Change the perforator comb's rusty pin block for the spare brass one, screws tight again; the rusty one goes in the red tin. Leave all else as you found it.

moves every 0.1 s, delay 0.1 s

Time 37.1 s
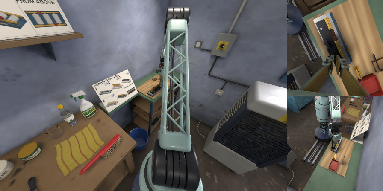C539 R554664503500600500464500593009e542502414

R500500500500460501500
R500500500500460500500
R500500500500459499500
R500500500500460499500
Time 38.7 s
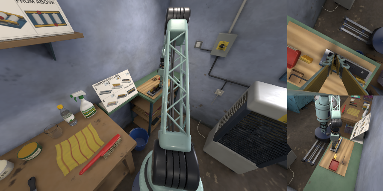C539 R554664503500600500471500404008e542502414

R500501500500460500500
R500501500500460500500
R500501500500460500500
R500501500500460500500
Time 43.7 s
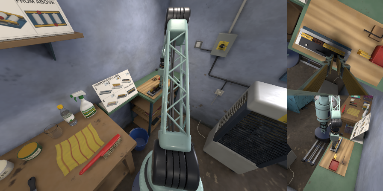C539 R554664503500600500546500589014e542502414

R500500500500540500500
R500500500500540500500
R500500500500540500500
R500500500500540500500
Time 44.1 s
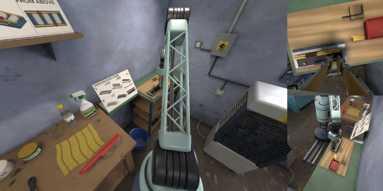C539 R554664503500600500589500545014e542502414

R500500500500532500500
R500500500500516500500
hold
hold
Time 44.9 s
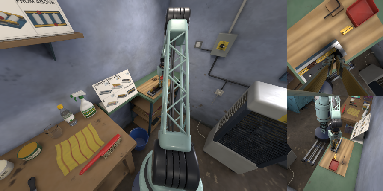C539 R554664503500600500600500510009e542502414

R500500500500498500500
R500500500500485500500
R500500500500469500500
R500500500500461500500
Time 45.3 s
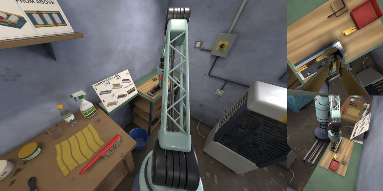C539 R554664503500600500597500525008e542502414

R500500500500460500500
R500500500500460500500
R500500500500460500500
R500500500500460500500
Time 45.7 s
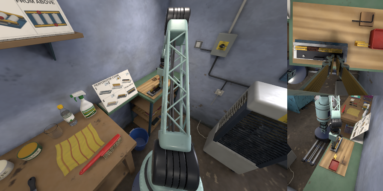C539 R554664503500600500564500577008e542502414

R500500500500460500500
R500500500500460500500
R500500500500459500500
R500500500500460500500
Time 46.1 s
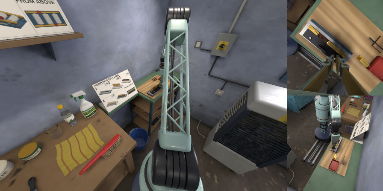C539 R554664503500600500507500600008e542502414

R500500500500460500500
R500500500500460500500
R500500500500460500500
R500500500500460500500
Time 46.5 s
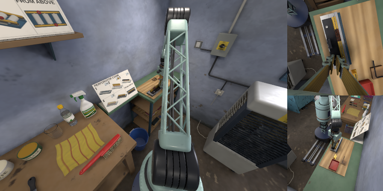C539 R554664503500600500448500586008e542502414

R500500500500460500500
R500500500500460500500
R500500500500460500500
R500500500500460500500
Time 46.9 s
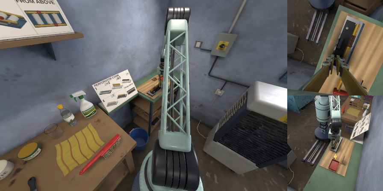C539 R554664503500600500408500540008e542502414

R500500500500460500500
R500500500500460500500
R500500500500460500500
R500500500500459500500
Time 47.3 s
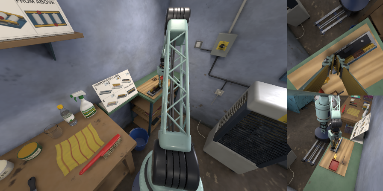C539 R554664503500600500402500479008e542502414

R500500500500460500500
R500500500500460500500
R500500500500460500500
R500500500500460500500
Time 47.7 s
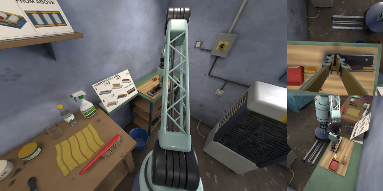C539 R554664503500600500433500426008e542502414

R500500500500460500500
R500500500500461500500
R500500500500475500500
hold
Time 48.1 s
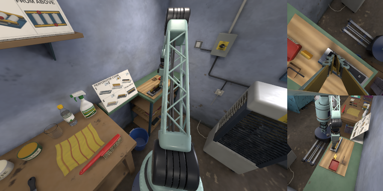C539 R554664503500600500484500401008e542502414

R500500500500499500500
hold
hold
R500500500500500500510
R500500500500500500506
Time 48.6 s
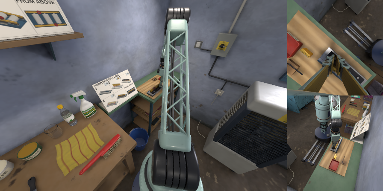C539 R554664503500600500487500401008e542502414

hold
hold
R500500500500502500500
R500496499500515500500
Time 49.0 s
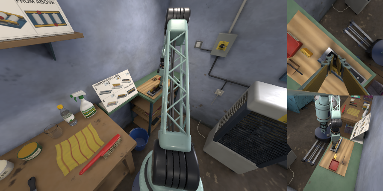C539 R554664503500600500487500401015e542502414

R500492499500531500500
R501489499500538500500
R501490500500539500500
R499491498500539500500
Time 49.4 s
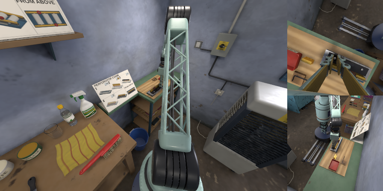C539 R554661503500600500451500413015e542500413

R497492496500538500500
R494495493500538500500
R491497490500538500500
R489499488499538500500
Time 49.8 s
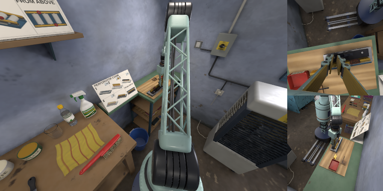C539 R553657501500600500410500455015e541497411

R488499486499538500500
R488499486500537500500
R488499485500537500500
R488500486499537501500
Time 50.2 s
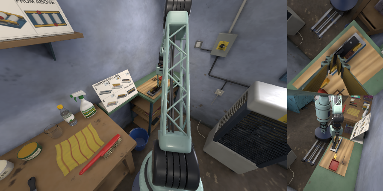C539 R548657495501600501401500512015e538493408

R487500486499537501500
R487500485499537500500
R487500485499537500500
R488501486500537501500
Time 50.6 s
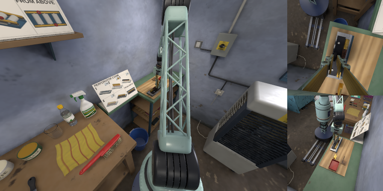C539 R542657489501600500423500564015e535489405

R488499486500537501500
R487499486499537500500
R487500486499537500500
R489501487499537501500
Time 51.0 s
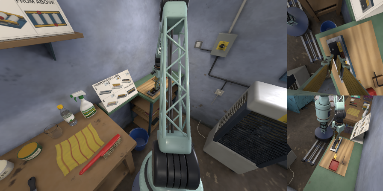C539 R537657483500600501470500595015e532486402

R490500487500537501500
R491502490499538500500
R493504492499538500500
R496507497500538501500
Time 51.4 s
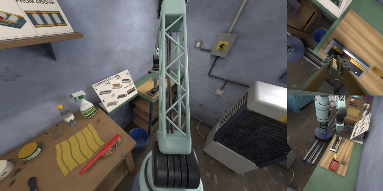C539 R532657477500600500527499596015e529483400

R498508499500538501500
R500508500499539500500
R500508500499539500500
R500508500500539500500
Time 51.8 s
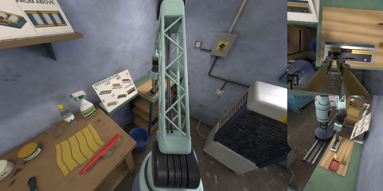C539 R531661476500600500576500565015e529485401

R500508500501537500500
R499506500500523500500
R499502500500508500500
R500500501
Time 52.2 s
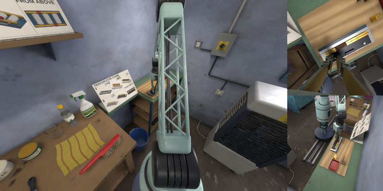C539 R531664476500600500598500521015e529487403

hold
hold
hold
R501500500500500500485
hold
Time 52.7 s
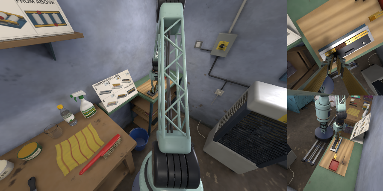C539 R531664477500600500598500520015e529487403

hold
hold
hold
hold
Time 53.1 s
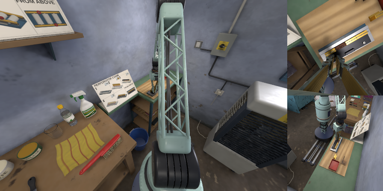C539 R531664477500600500598500520008e529487403

R500499500500498500500
R500499500500484500500
R501499500500468500500
R501499500500461500500
R501499500500460500500
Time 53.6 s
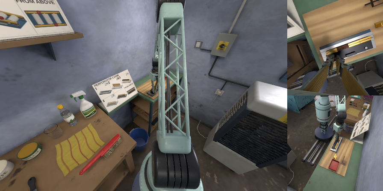C539 R531664476500600500590500543008e529487403

R500499500500460500500
R500499500500460500500
R500499500500460500500
R500499500500460500500
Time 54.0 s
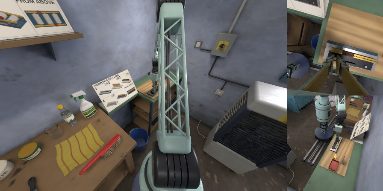C539 R531664477500600500549500587008e529487403

R500500500500460500500
R500500500500460500500
R500500500500460500500
R500500500500460500500
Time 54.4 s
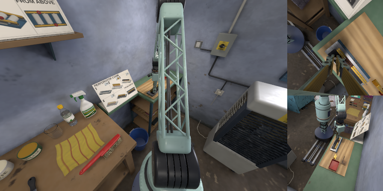C539 R531664477500600500489500599008e529487403

R500500500500460500500
R500500500500460500500
R500500500500460500500
R500500500500460500500
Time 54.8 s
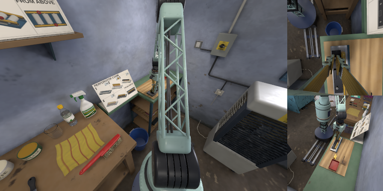C539 R531664477500600500434500575008e529487403

R500500500500460500500
R500500500500460500500
R501500500500460500500
R501500500500460500500
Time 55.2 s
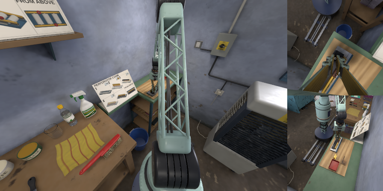C539 R531664477500600500403500523008e529487403

R501500500500460500500
R500500500500460500500
R501500500500460500500
R501500500500459500500
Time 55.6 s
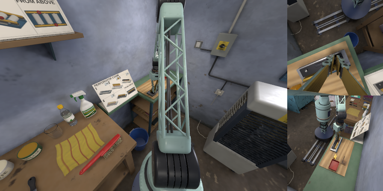C539 R531664477500600500407500462008e529487403

R501500500500460500500
R501500500500460499500
R501500500500460499500
R501500500500460500500
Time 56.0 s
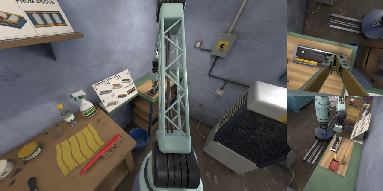C539 R531664477500600500447500415008e529487403

R501500500500460500500
R501500500500460500500
R501500500501460499500
R501500500500460500500
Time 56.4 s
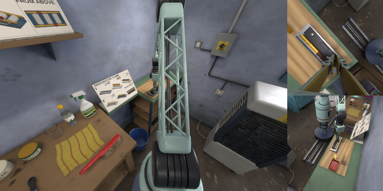C539 R531664477500600500506500400008e529487403

R501500500500460500500
R501500500500460500500
R501500500501460499500
R501500500500460499500
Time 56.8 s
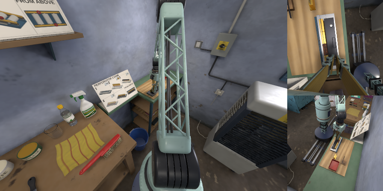C539 R531664477499600500562500422008e529487403

R501500500500460500500
R501500500500465500500
R501500500501480500500
R501500500500494499500
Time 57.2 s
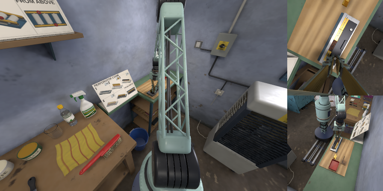C539 R531664477499600500595501470008e529487403

hold
hold
R501500500500501500510
R501500500500501500506
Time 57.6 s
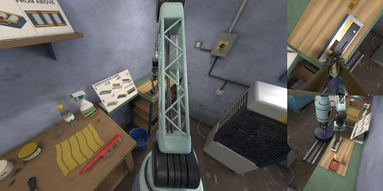C539 R531664477500600500597500475008e529487403

hold
hold
R500501500500505500500
R499500500500520500500
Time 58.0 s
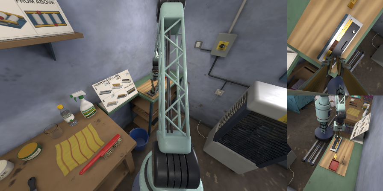C539 R531664477500600500597500475015e529487403

R499500500500535499500
R500500500500540499500
R500500500500541500500
R500500500500541500500
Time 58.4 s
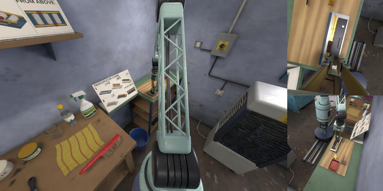C539 R531664477500600500577500436015e529487403

R500500500500540500500
R500500500500540500500
R500500500500540500500
R500500500500540500500
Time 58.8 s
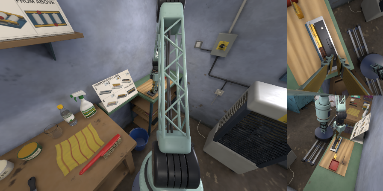C539 R531664477500600500525500403015e529487403

R500500500500540500500
R500500500500540500500
R500500500500540500500
R500500500500540500500
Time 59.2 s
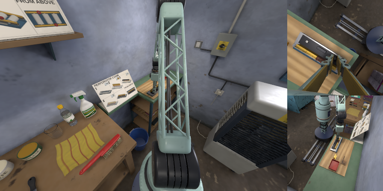C539 R531664477500600500464500407015e529487403

R500500500500540500500
R500500500500540500500
R500500500500540500500
R500500500500540500500
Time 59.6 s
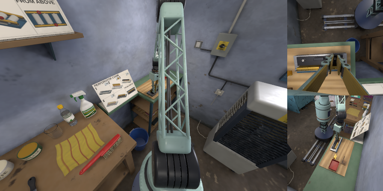C539 R531664477500600500417500444015e529487403

R500500500500540500500
R500500500500540500500
R500500500500540500500
R500500500500540500500
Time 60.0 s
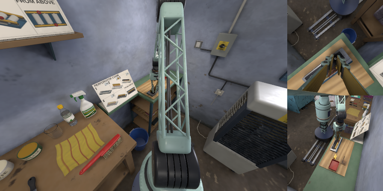C539 R531664477500600500400500503015e529487403

R500500500500540500500
R500500500500540500500
R500500500500540500500
R500500500500540500500
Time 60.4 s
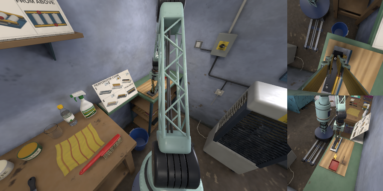C539 R531664477500600500420500560015e529487403

R500500500500540500500
R500500500500540500500
R500500500500540500500
R500500500500540500500
